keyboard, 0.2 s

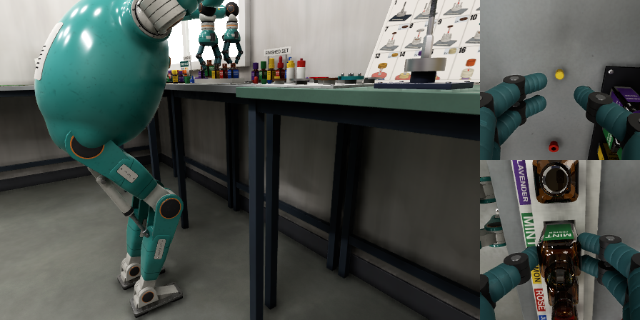R -135 -52 1333, 0 100 0, 81 0 58, 31, tips 0 -25 145, 12 23 146, -12 24 146. L -35 -88 1548, 0 100 0, 81 0 59, 24, tips 0 22 146, 12 -20 146, -12 -20 146. Base. Camera 883, 0 28 96, 100 2 0

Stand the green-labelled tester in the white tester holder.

R> f7 e1 x15 L> x1
